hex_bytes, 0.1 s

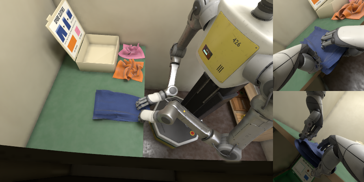R 73 875 369, -63 74 -24, -69 -68 -26, 78, tips 11 5 134, 25 99 135, 6 99 135, -11 99 131. L 87 847 280, 0 100 0, 95 0 -31, 0, tips 18 -48 134, 25 -64 135, 6 -60 137, -11 -56 131. Base. Camera 1654, 3 87 50, 100 -3 0

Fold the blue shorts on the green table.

7FD7FC7F48008008005017FD8127FF8007EA8008007EC8008007EB800800800800800800800FFF800800800800800800800800800800800800800800800
